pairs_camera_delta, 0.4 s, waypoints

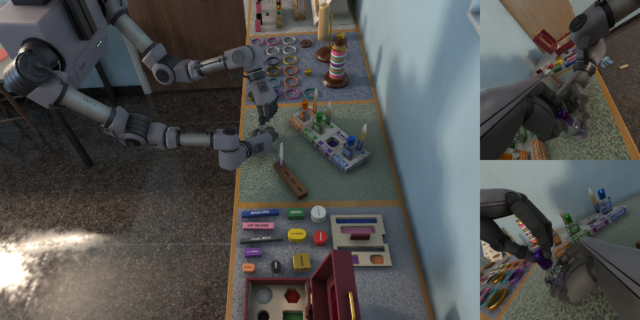R 86 -111 1446, 9 -43 90, 99 -4 -11, 31, tips 14 24 124, 23 70 125, 5 70 125, -12 41 57, -27 38 52. L 81 -156 1402, 13 69 71, -30 -65 69, 11, tips 13 -35 123, 22 -63 126, 5 -58 126, -11 -53 122, -30 -54 110. Base. Camera 1083, -11 -63 -77

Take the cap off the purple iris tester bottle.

R: position x=+0 y=+0 z=+0 rotation rx=-0.1 ry=+0.0 rz=+0.0 grip=+3 thumb thumb_x=+0 thumb_y=-1 thumb_z=+0 index index_x=+0 index_y=+1 index_z=+0 middle middle_x=+0 middle_y=+1 middle_z=+0 ring ring_x=+0 ring_y=+0 ring_z=+1 little little_x=+0 little_y=+0 little_z=+0 | L: position x=-3 y=-14 z=-17 rotation rx=+0.0 ry=-0.1 rz=+0.0 grip=-11 thumb thumb_x=+9 thumb_y=-28 thumb_z=-12 index index_x=-2 index_y=+25 index_z=-10 middle middle_x=+0 middle_y=+9 middle_z=-5 ring ring_x=+0 ring_y=+0 ring_z=+0 little little_x=+0 little_y=+0 little_z=+0 | base forward=+0 left=+0 turn_left=+0.0
